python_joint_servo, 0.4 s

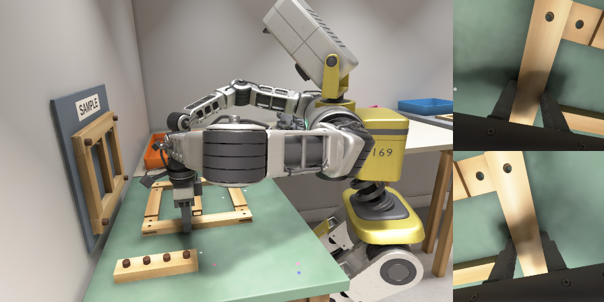R joints 103 7 -111 71 -71 77 -141, 499 -8 15, 0 -1 -100, 35 -94 1, 35. L joints 110 52 -115 112 98 -78 77, 411 225 15, 0 1 -100, 36 -93 -1, 35. Torso joints 267. Base. Camera 166 802 408, 21 -92 -32, -98 -21 -5
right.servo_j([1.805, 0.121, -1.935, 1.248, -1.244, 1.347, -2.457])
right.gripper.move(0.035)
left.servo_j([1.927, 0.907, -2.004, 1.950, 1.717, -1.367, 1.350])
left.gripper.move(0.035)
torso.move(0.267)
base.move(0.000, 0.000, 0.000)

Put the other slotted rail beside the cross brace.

right.servo_j([1.799, 0.063, -1.917, 1.229, -1.231, 1.345, -2.415])
right.gripper.move(0.025)
left.servo_j([1.907, 0.823, -1.983, 1.908, 1.740, -1.344, 1.381])
left.gripper.move(0.000)
